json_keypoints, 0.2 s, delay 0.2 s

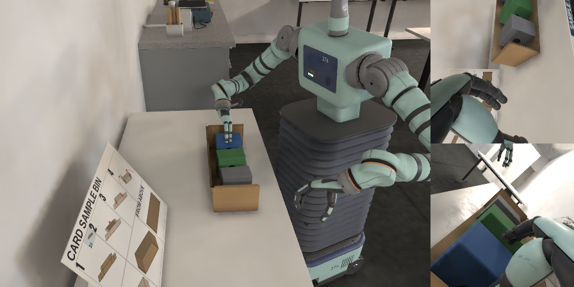R 432 -90 819, 10 29 -95, 34 89 31, 81, tips 12 -10 103, 17 86 105, 3 89 105. L 448 439 892, 41 11 -91, -42 90 -8, 50, tips 13 -8 104, 18 -70 105, 3 -71 105. Base. Camera 936 934 1511, -34 -77 -53, -91 41 -1
{"right": {"points": [419.1, -124.4, 932.9, 414.5, -134.5, 803.3, 448.6, -45.0, 834.1], "thumb": [12.5, -10.1, 103.3], "index": [17.3, 86.0, 105.2], "middle": [3.4, 89.1, 104.9]}, "left": {"points": [399.0, 425.4, 1000.5, 433.3, 470.4, 888.9, 463.1, 406.9, 894.7], "thumb": [12.9, -7.6, 104.3], "index": [17.8, -70.4, 105.1], "middle": [3.4, -70.7, 104.9]}, "base": [0.0, 0.0, 0.000]}

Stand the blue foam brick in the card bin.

{"right": {"points": [418.7, -162.3, 998.1, 414.4, -172.3, 868.4, 454.6, -85.5, 899.4], "thumb": [12.5, -10.4, 103.3], "index": [17.4, 89.0, 103.7], "middle": [3.5, 89.4, 104.8]}, "left": {"points": [398.9, 425.3, 1000.6, 433.2, 470.2, 889.1, 463.0, 407.0, 894.8], "thumb": [13.1, -8.2, 104.2], "middle": [3.4, -70.8, 104.9]}}
